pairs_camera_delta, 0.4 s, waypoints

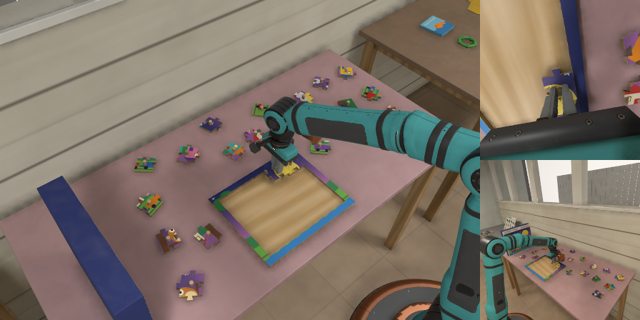R 117 24 1379, -1 65 76, -62 -59 51, 10. Camera 1099, 0 -66 -76

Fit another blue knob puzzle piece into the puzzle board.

position x=-1 y=+7 z=+7 grip=-10
